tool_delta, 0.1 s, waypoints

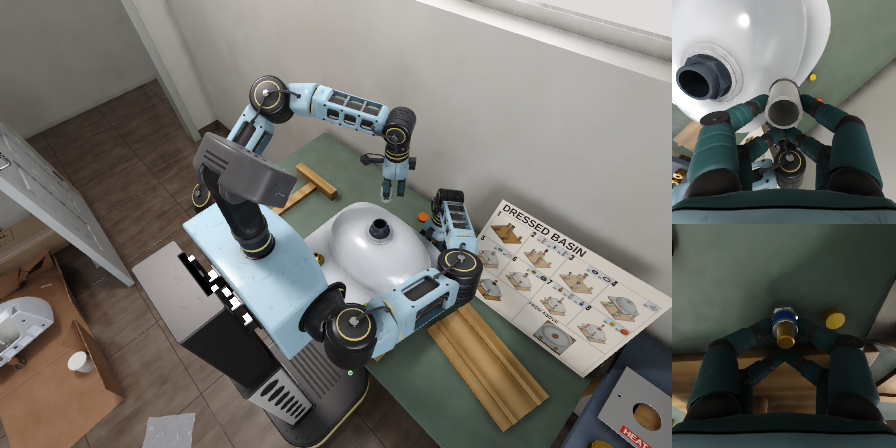R 245 983 596, -11 99 -9, 63 0 -78, 18, tips 19 -16 130, 19 18 131, -19 6 127, -19 -4 126. L 110 721 627, 1 100 1, 16 -1 99, 25, tips 19 20 130, 19 -21 130, -19 -5 126, -19 6 127. Base. Camera 1013, -6 81 58, 100 7 0

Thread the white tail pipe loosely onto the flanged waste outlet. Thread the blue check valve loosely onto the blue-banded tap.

R500500500500500501486t500522490i501465479m500479487r500520487 L497442468501501454485t500485495i500525490m500509495r500490495 B500500500
